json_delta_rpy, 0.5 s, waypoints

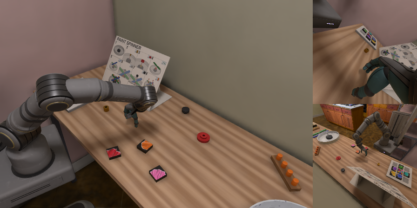R 461 -26 904, 0 0 -100, -6 100 0, 56, tips 12 5 104, 18 74 105, 3 74 105. Base. Camera 139 -712 1556, 44 67 -60, 85 -53 2

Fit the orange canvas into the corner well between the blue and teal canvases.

{"arm": {"position": {"x": -1.9, "y": -115.2, "z": -14.6}, "rotation": {"roll": -0.1, "pitch": 0.5, "yaw": 16.4}, "grip": 0.71, "thumb": {"thumb_x": 0.2, "thumb_y": -0.1, "thumb_z": 0.0}, "index": {"index_x": 0.0, "index_y": 0.2, "index_z": 0.0}, "middle": {"middle_x": 0.0, "middle_y": 0.2, "middle_z": 0.0}}}
